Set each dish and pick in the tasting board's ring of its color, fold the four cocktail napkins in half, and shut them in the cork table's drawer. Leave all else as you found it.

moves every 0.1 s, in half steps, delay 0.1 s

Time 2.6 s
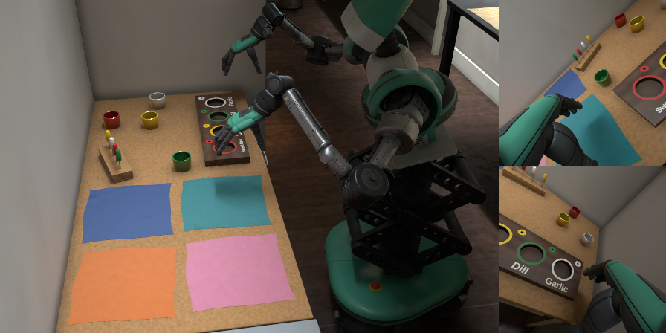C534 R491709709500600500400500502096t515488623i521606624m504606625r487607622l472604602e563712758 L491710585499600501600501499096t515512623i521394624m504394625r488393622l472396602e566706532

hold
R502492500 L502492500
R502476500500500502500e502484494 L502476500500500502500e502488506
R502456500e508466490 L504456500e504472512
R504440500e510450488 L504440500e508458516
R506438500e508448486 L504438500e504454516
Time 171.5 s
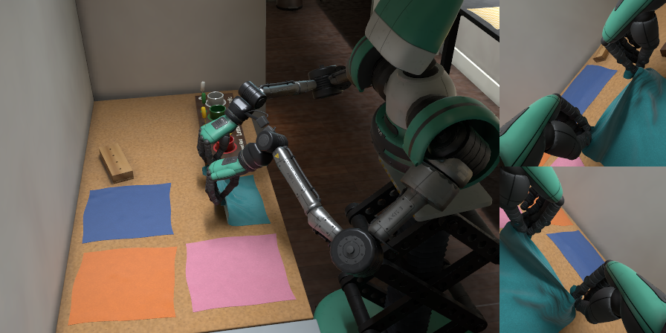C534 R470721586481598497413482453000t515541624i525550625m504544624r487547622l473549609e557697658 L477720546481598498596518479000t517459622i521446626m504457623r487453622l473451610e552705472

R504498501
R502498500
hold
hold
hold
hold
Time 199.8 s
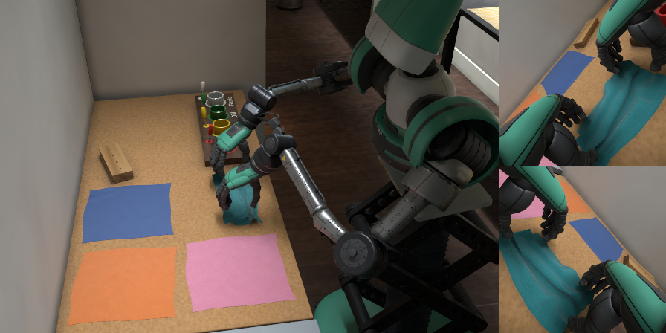C534 R484729587500600500412500453052t515513624i521580626m504580625r488581622l473583609e561695661 L491729550500600500598500480052t514486624i521420625m504420625r487419621l473417609e555708474

R505500495500504500500t500512500i500489500m500489500r500489500l500488500 L502488484500504500500
R510498489500508500500t500513500i500488500m500489500r500488500l500488500 L502480470500506500500
R514498486500510500500t500502500i500499500m499500500r500495500l500495500 L501474460500508500500
R517498482500514500500t501508498i500495499m500499500r500496500l500496500 L500468452500508500500
R517498482500514500500t500502500i500497500m500496500l500498500 L501468448500508500500
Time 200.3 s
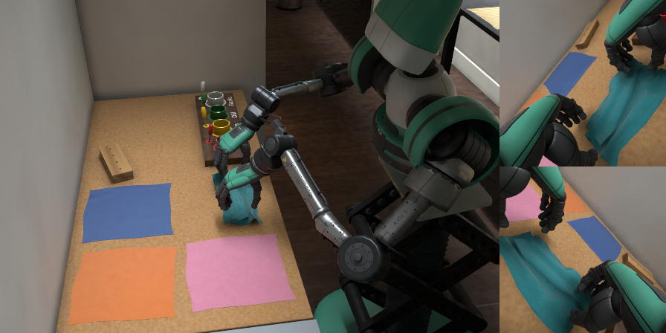C534 R486729585500600500409500458032t515524624i521571626m504572625r488569622l472571609e561696660 L491725543500600500597500475052t515486624i521420625m504420625r487419621l473417609e556707469

R517496480500514500500t500505499i500495499m500497500 L502474444500508500500
R517498480500514498500t501510498i500493499m500496499 L500482441500508500500
R517500480500514498500t500498500i499500500m500501500 L498488441500508500500e521484450
R515500480500512500500t500504500i500497500m500498500 L498492439500506500500
R515500478500510500500t499495502i500503501m500499501 L498494439500506498500
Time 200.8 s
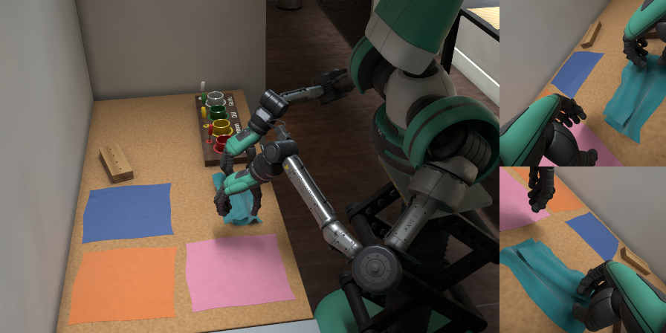C534 R490729580500600500405500470020t516531623i521564625m504568625r488567622l472569609e560701657 L491720529499600500595500468052t515486624i521420625m504420625r487419621l473417609e560704458

R515500478500510500500t500502500i500498500m500499500 L498494439500506498500
R515502478500510500500t500497500i500502500m500499500 L498494441500506500500
R515504480500508500500t500498500 L498494443500504500500
R512502483500508500500 L498494451500504500500
R510500487500506500500 L499496460
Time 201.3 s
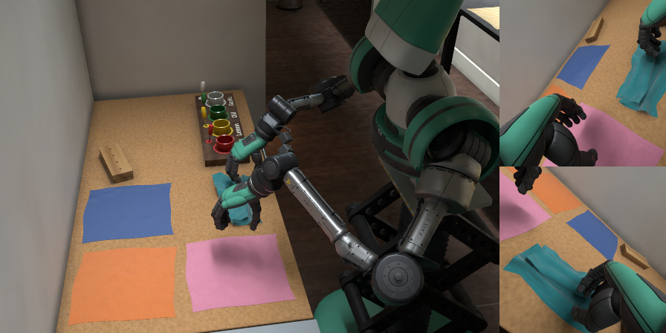C534 R494729575500600500402500478022t515529624i521566625m504566625r488567622l472569609e559705652 L490718514500600500593500464052t515486624i521420625m504420625r487419621l473417609e567700448

R507500491500504500500 L500498472500502500500
R505500493 L498498482
hold
R500500500
hold
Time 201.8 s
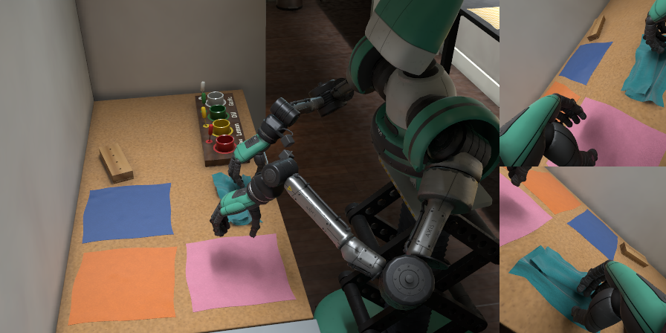C534 R495729573500600500402500481023t515528624i521566625m504566625r488567622l472569609e558707650 L490718509500600500593500463052t515486624i521420625m504420625r487419621l473417609e570699444

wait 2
R500502500
R500506500
R500512500
R502518500
R502520500
R500520500
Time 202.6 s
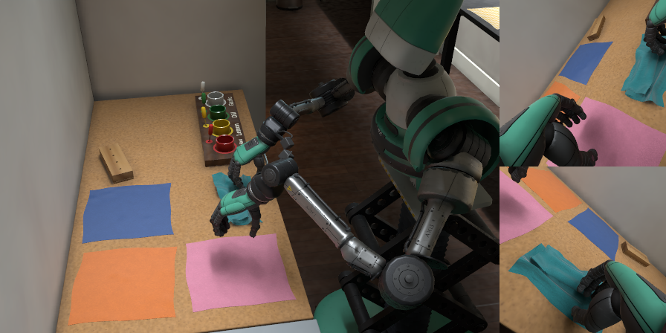C534 R495732573500600500402500480023t515528624i521566625m504566625r488567622l472569609e559707650 L490718509500600500593500463052t515486624i521420625m504420625r487419621l473417609e570699444

R500518500
R500514500
R500510500
hold
hold
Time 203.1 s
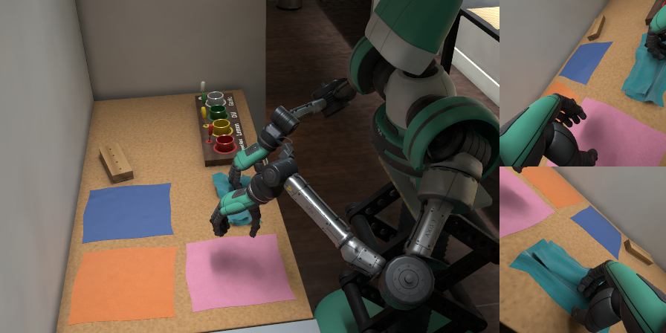C534 R495736573500600500402500481023t515528624i521566625m504566625r488567622l472569609e561708650 L490718509500600500593500463052t515486624i521420625m504420625r487419621l473417609e570699444

hold
R502502500
hold
R500504500
R500504500
R500506500
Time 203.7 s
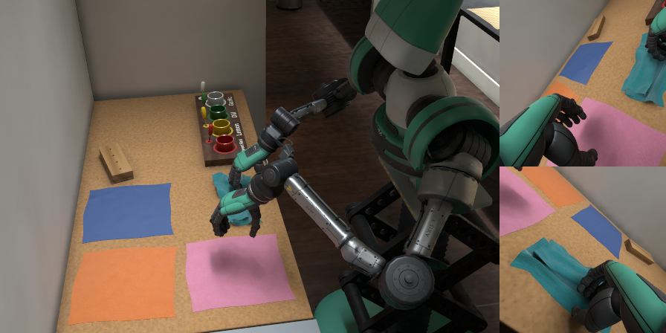C534 R495736573500600500402500481023t515528624i521566625m504566625r488567622l472569609e561708650 L490718509500600500593500463052t515486624i521420625m504420625r487419621l473417609e570699444

R500504500
R500504500
R500506500
Rt500499500
Ri500501501
R500504500t500499501
L500500500
hold
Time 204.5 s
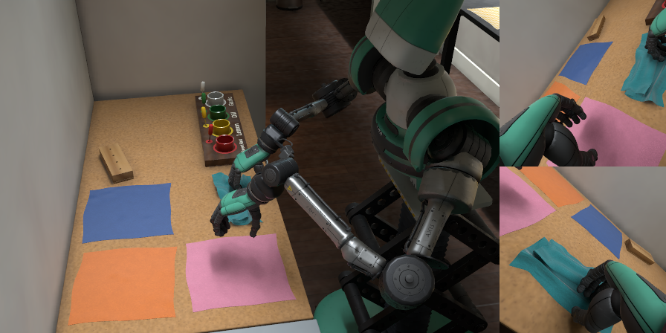C534 R495737573500600500402500480023t515527624i521565625m504566625r488567622l472569609e561708650 L490718509500600500593500463052t515486624i521420625m504420625r487419621l473417609e570699444

hold
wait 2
Rt500505500i500495500m500496500r500494500l500495500
Rt500506500
Ri500494500m500495501r500494500l500495500
R498506500502500498500t500503499i500492499m500495500r500494499l500495500
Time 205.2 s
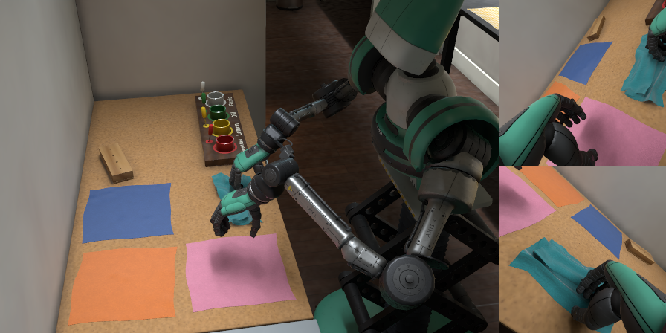C534 R495737573500600500402500480019t515529625i521563626m504563625r488562622l472565609e561708650 L490718509500600500593500463052t515486624i521420625m504420625r487419621l473417609e570699444

Ri500494500m500495500r500494500l500495500
Ri500494500m500494500r500494500l500495500
R498504502i500494500m500495500r500495500l500495500
Ri500493500m500495500r500494500l500495500
Ri500493499m500494500r500494500l500495500
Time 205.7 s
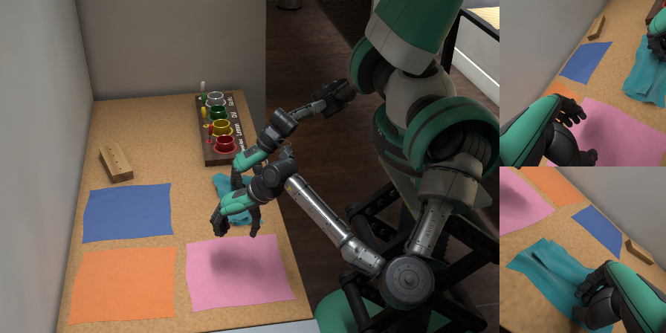C534 R495737573500600500402500480009t515531624i521555626m504555626r488554622l472558609e561708650 L490718509500600500593500463052t515486624i521420625m504420625r487419621l473417609e570699444

R502506500500502498500i500492498m500494500r500494500l501495500
Ri500497499m500494500l501494500
R502506500500500498500t501506499i499495498m500498499
R504506501t502514496i499493497m501496497
Rt502522493i499490496m501494496
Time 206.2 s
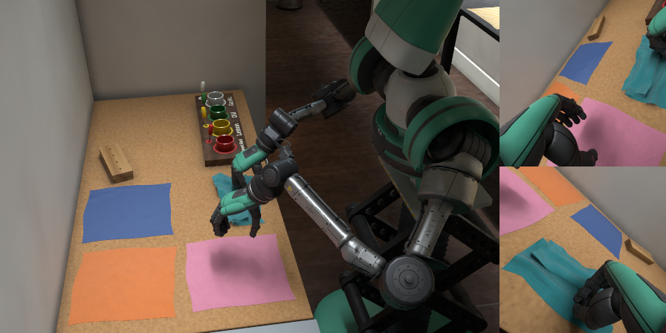C534 R494737573501600500402501481000t515533624i520545624m504550626r488547622l473550609e560708649 L490718509500600500593500463052t515486624i521420625m504420625r487419621l473417609e570699444

Rt502521492i499491496m501494497
Ri499492496
Ri499491496m500497499
R498504502
hold
Rt503518493m500497499
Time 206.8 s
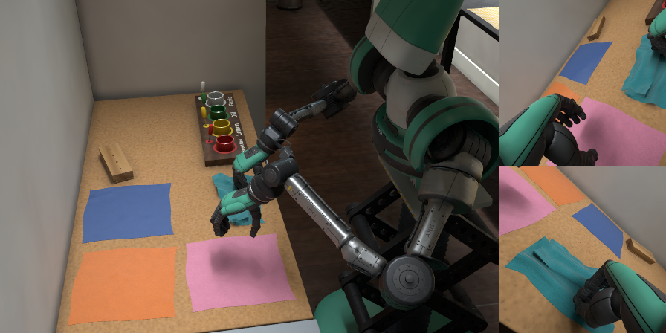C534 R495737573501600500402501481000t514538623i522544624m505546623r488547622l473549609e561708650 L490718509500600500593500463052t515486624i521420625m504420625r487419621l473417609e570699444

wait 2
R498498500t503514495i497496498m500501500r499503501l498503501
R498496500t501494501i499513503m499515503r498519503l498513503
R498488500t501471503i500534504m499538503r498537502l497531502
R500478502t501464502i501540503m500541502r500538499l501533500
R497474504500498500500i500534499m501532499r501525497l501526497
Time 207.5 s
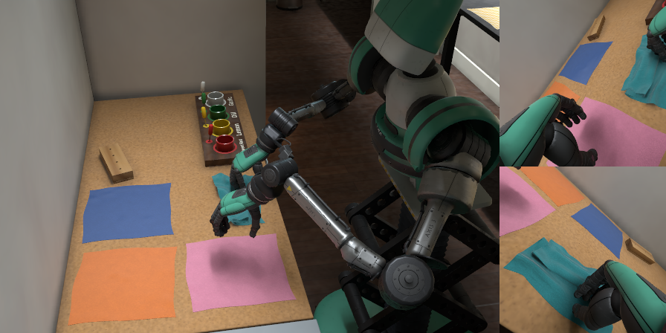C534 R495735573501600500402501481042t515517626i522571628m503577627r485579625l470576612e560708650 L490718509500600500593500463052t515486624i521420625m504420625r487419621l473417609e570699444

R493476507500496500500t500486499r502511497l501516496
R486482512500490500500i499509498r501505499l501509497
R482486516500484502500i499504499m500501499
R481492520500480502500
R481492520500480502500
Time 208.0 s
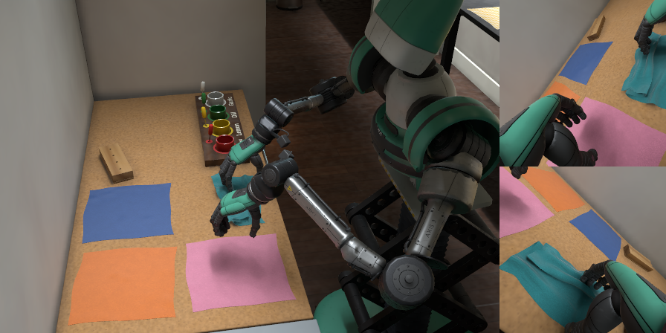C534 R492731575501600500404501473073t515503625i521590626m504591625r487591622l472592608e559705652 L490718509500600500593500463052t515486624i521420625m504420625r487419621l473417609e570699444

R481494520500480500500
R479492519498482500500
R481492520498482500500
R481492520500484502500
R486494516500486502500
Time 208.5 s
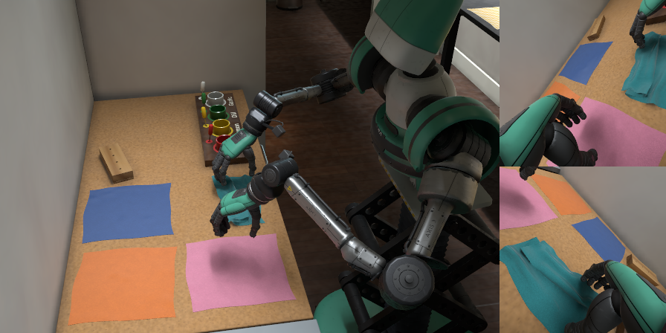C534 R487730580500600500410500457073t515503625i521591626m504591625r487592622l472593608e559700657 L490718509500600500593500463052t515486624i521420625m504420625r487419621l473417609e570699444

R488494513500488500500
R491496509500492500500
R493498505500496500500
R498500502500498500500
hold
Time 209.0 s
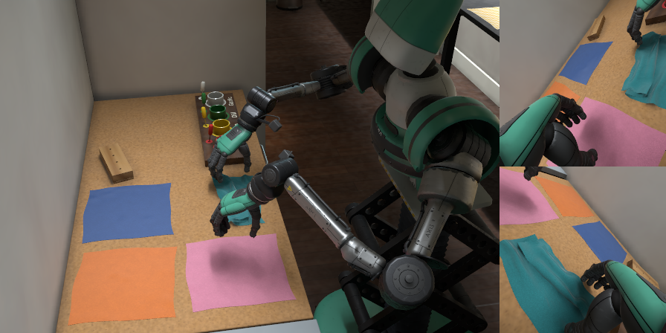C534 R485729583500600500413500450073t515503625i521591626m504591625r487592622l472593608e559697659 L490718509500600500593500463052t515486624i521420625m504420625r487419621l473417609e570699444

hold
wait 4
R501500494t500493500i500507500m500506501r500506500l500505498
R502500486500502502500t500488499i500509500m500512500r500512500l500509496
R501498474500506502500t500486498i500513499m500514500l500511495
R501498462497508504500i500509499r500508500
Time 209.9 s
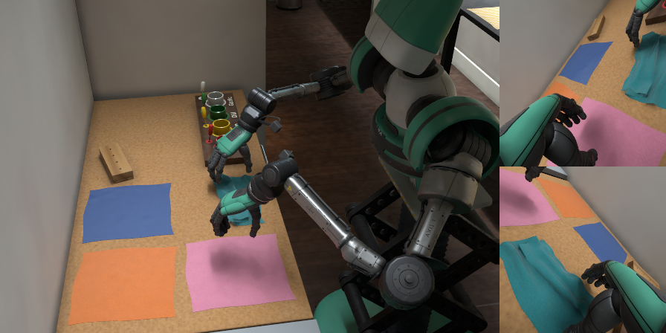C534 R485729581499600500413499451089t515494624i521598626m504599625r487600622l472599605e559698658 L490718509500600500593500463052t515486624i521420625m504420625r487419621l473417609e570699444

R500498456497510504500r500505499
R502500452499510504500
R502498452499510504500
R502498452497510504500
R500500454497510504500
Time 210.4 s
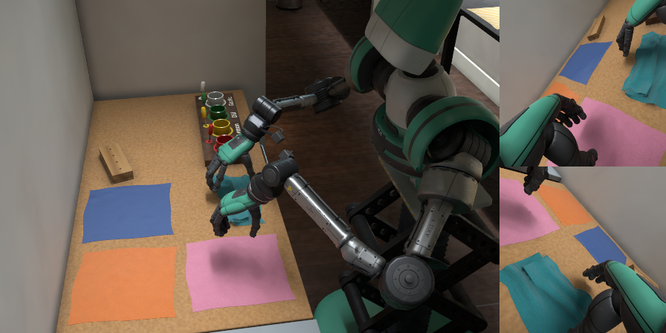C534 R485728570496600499409496459096t515488623i521604625m504606625r487607621l472603603e555704650 L490718509500600500593500463052t514486624i521420625m504420625r487419621l473417609e570699444

R502500452499510504500
R502500452499510504500
R502498452499510504500
R500498452497510504500
R502502454497510504500
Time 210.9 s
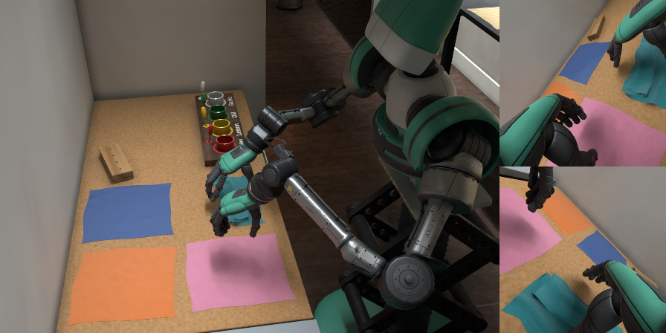C534 R485728558493600498406493467096t515488623i521604625m504606625r487607621l472603603e550710639 L490718509500600500593500463052t515486624i521420625m504420625r487419621l473417609e570699444

R501512462498510502500
R502520470500506502500
R500528482e501506490
R501528494e504502503
R500522502
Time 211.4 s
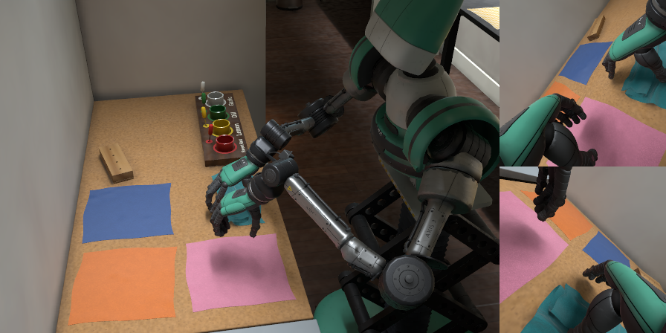C534 R485733550491600498404491472096t515488623i521604625m504606625r487607621l472603603e549714631 L490718509500600500593500463052t515486624i521420625m504420625r487419621l473417609e570699444

R500512502
R500504500
hold
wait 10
R498500500
R494500499
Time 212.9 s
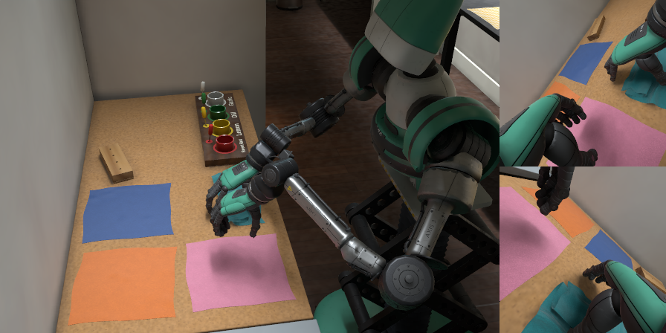C534 R485735550491600498404491472096t515488623i521604625m504606625r487607621l472603603e550714632 L490718509500600500593500463052t515486624i521420625m504420625r487419621l473417609e570699444

R488500498
R484498498
R482498498
R480500497
R480500497
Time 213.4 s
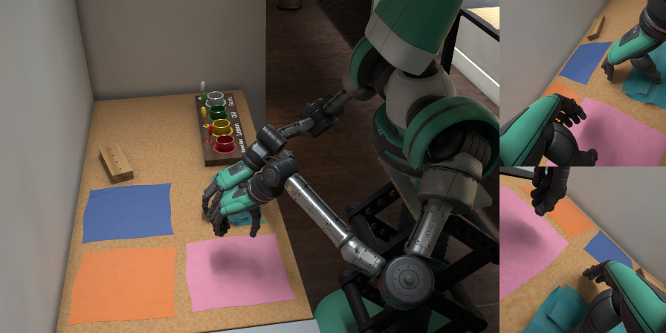C534 R482735550491600498404491472096t515488623i521604625m504606625r487607621l472603603e548713630 L490718509500600500593500463052t515486624i521420625m504420625r487419621l473417609e570699444

R480500497
R480498495
R480498497
R480498497
R480500497
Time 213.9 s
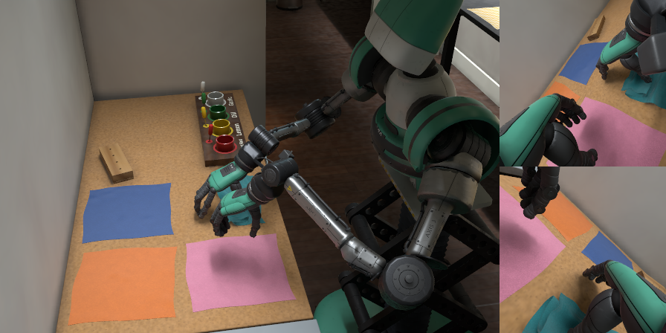C534 R477735549492600498404491472096t515488623i521604625m504606625r487607621l472603603e546713628 L490718509500600500593500463052t515486624i521420625m504420625r487419621l473417609e570699444

R480500497
R480500497
R480498497
R480500497
R480498497
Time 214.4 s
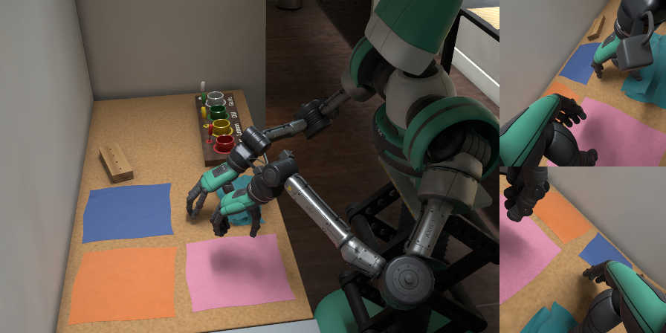C534 R472735548492600498404491472096t515488623i521604625m504606625r487607621l472603603e544712626 L490718509500600500593500463052t515486624i521420625m504420625r487419621l473417609e570699444

R482500498
R484498498
R488500498
R490498499
R494500499
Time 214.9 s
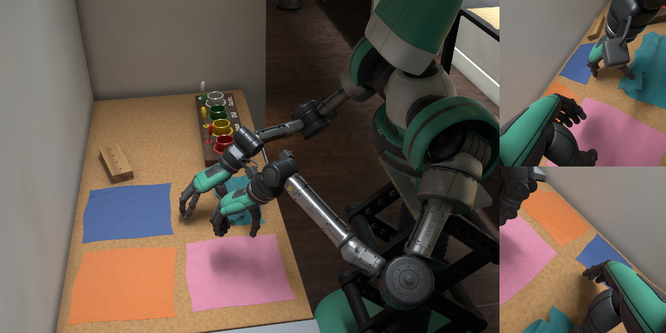C534 R468735548492600498404491472096t515487623i521604625m504606625r487607621l472603603e542711624 L490718509500600500593500463052t515486624i521420625m504420625r487419621l473417609e570699444

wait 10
Rt501501500
hold
hold
hold
hold
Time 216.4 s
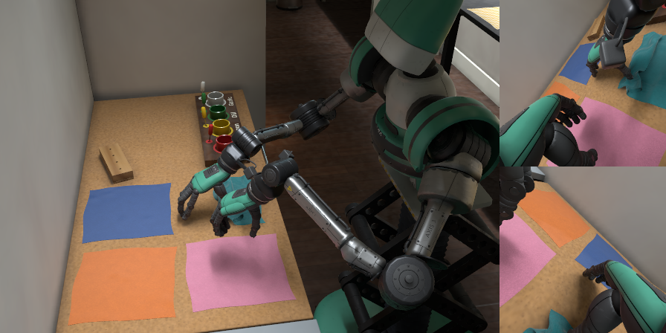C534 R467735547492600498404491472096t516488623i521604625m504606625r487607621l472603603e542711624 L490718509500600500593500463052t515486624i521420625m504420625r487419621l473417609e570699444

hold
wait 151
R502486500 L503502508t500502500i500498500m500498500r500499500l500499500
R503472504500500498500 L506504519500498500500t500507500i500493500m500493500r500493500l500493500
R513456520501500496500t499500500 L509508536500494500500t501513500i500488500m500487500r500488500l500492499
R525452540503500494500 L514512548500490500500t501517500i500485500m500484500r500483500l500490497
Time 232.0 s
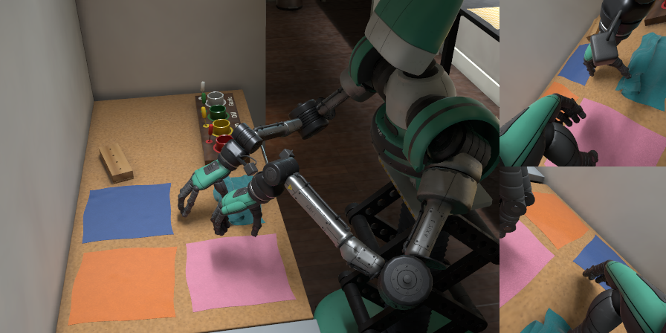C534 R467732548492600498404492472096t516488623i521604625m504606625r487607621l472603603e541711624 L491719511500600500593500464059t514490624i521416626m504416625r487415622l472412609e570699445

R538466562503496494500 L517514557500488500500t501516500i500483499m500482500r500482500l500488495
R544488577501492494500e532488577 L518516561500488500500t500514499i500486499m500486500r500489500l500489495
R549502585501490494500 L518516563500490500500r500493500l500491495
R549504585501492496500 L518516563500490500500r500496500
R549504585503492496500 L518516561500488500500
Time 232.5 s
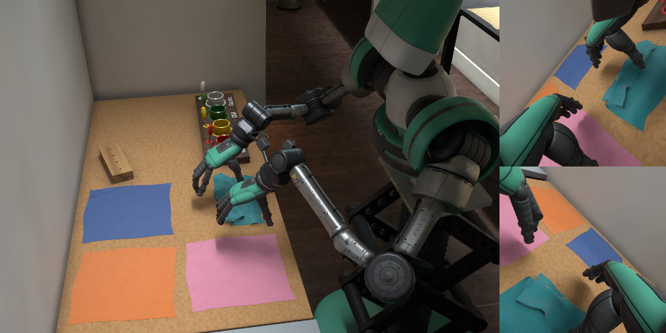C534 R478727565496600499406496467096t515488623i521604625m504606625r487607621l472603603e546708638 L495722526500600500596500473096t515512623i521394624m504394626r487395622l473398604e566705453

R549504583503492496500 L518516559500488500500
R549504583501494496500 L518516559500488500500
R546504581501494496500 L517516557500490500500
R539504570501494496500 L515514551500490500500
R533502557501494496500 L511510540498492500500l499496498
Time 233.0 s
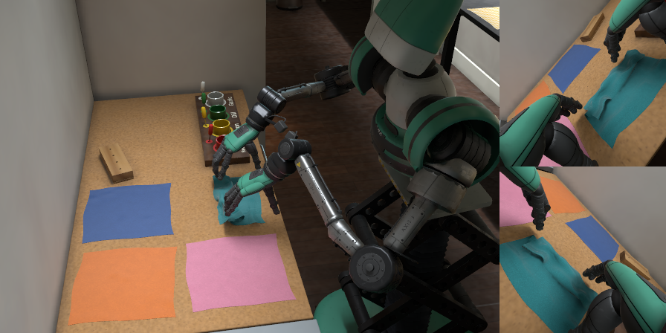C534 R490728586498600500408498461096t515488623i521604625m504606625r487607621l472603603e562698660 L499727541500600500599500483096t515512623i521394624m504394625r487393622l473399604e561710465

R523502537 L508508527
R513500524 L504504517500498500500
R505500509 L503502508
hold
R500500500
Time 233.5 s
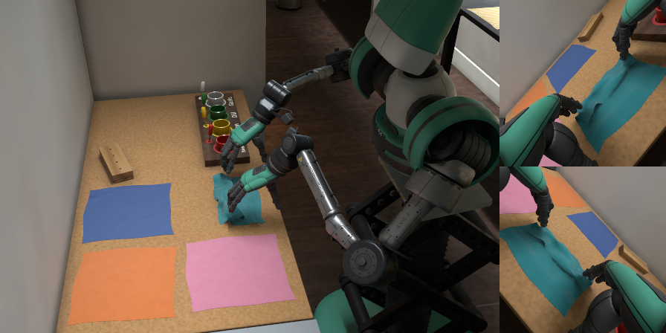C534 R494728593500600500409500460096t515488623i521604625m504606625r487607621l472603603e570688669 L500728546500600500599500486096t515512623i521394624m504394625r487393622l472395602e560711471

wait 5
Rt501503501m500502500r500502500
Rt500494499i501504499m500510498r499509497l498503499
Rt499489497r499509497
Rt499488496i501504499m500509498r499509496
Rt499491496i501505498m500509497r499509496l498504497
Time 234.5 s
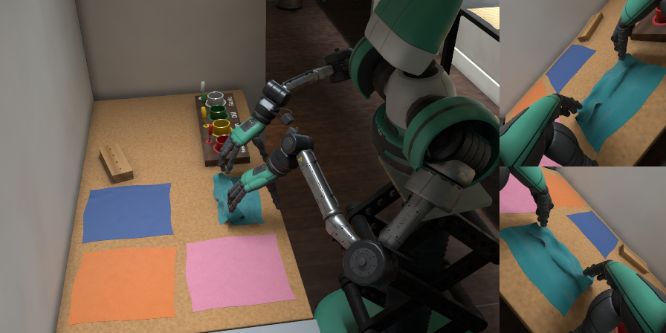C534 R494728593500600500408500460096t515485622i522607624m504615623r486615619l470605602e570688669 L500728546500600500599500486096t515512623i521394624m504394625r487393622l472395602e560711471

Rt499491497m500509497r499509496l498505496
Rt499491496i501504498m500508497r499507496l498506496
Rt499491495i500504498m500505498r500506497l498506496
Rt499492496i500504498m500504499l499504497
Rt500494496i500504498r500502499l499503498
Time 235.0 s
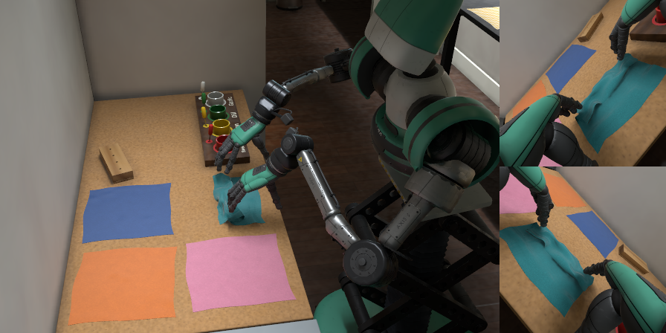C534 R494728593500600500409500460096t513474617i522610623m504626620r485627613l467613596e570688669 L500728546500600500599500486096t515512623i521394624m504394625r487393622l472395602e560711471

Rm500503499l499502498
Ri501504498m500503499
Rl500501499
Rt501499500m500502499
Rt502499500i500504498m500502500 Lt499511496i501494498m500492499r499492497l497498499
Rt500499500m500501500 Lt499515493i502495498m500492498
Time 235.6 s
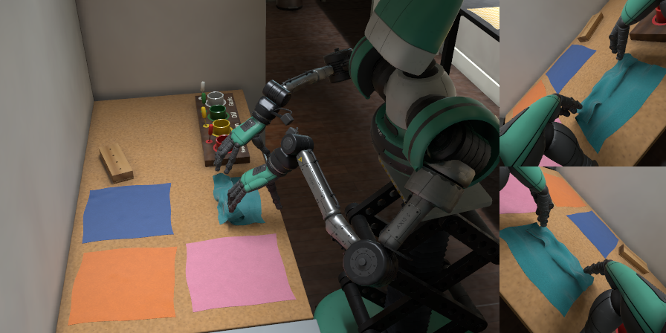C534 R494728593500600500409500460096t514471615i523611622m504630618r485627612l467615594e570688669 L500728546500600500599500486096t515512623i521394624m504394625r487393622l472395602e560711471

Rt499500500i500504498 Lt499513494i502495498m500492498r499492497
Li501496498m500492497r499493497l499498499
Ri500504498 Lt499504498i500495498m500492498r499493497l499498498
Li500494497m500492497r499493496
Ri500504498 Li500494497m500494498r500493496l499498498
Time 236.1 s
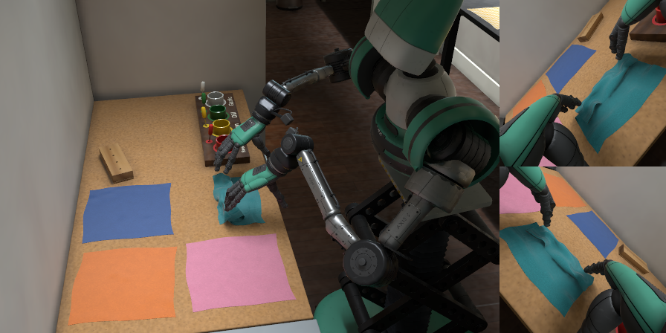C534 R494728593500600500409500460096t514471615i523612622m504631619r485627612l467615594e570688669 L500728546500600500599500486096t514527617i523387621m504381622r486381617l469393600e560711471

Lt500504498m500495498r500494496l500498498
Ri500504498 Li500496498m500496499r500496498
Li500497498m500497499
Ri500504498 Li500497498m500497499l499498499
Ri501504498 Li501497498m500497499
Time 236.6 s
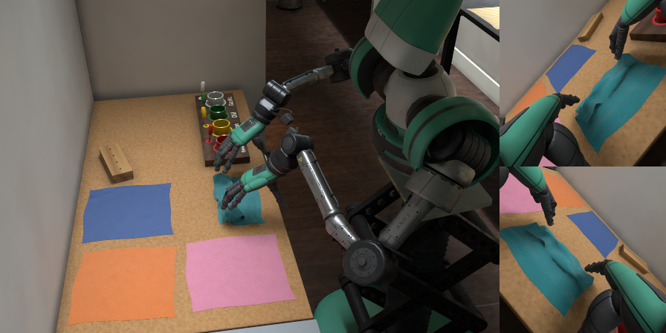C534 R494728593500600500409500460096t514471615i523615620m504631619r485627612l467615594e570688669 L500728546500600500599500486096t514524618i523380617m504373620r485373613l470394602e560711471

Li501497498
Ri501504498 Lm500498499l500498498
R502502500i500504498 L500502500i500497498m500498499l500498498
R502506500502500498500 L502506502500500498500i500497498
R502512498503500496500i500504498 L501514504499500496500l499498499
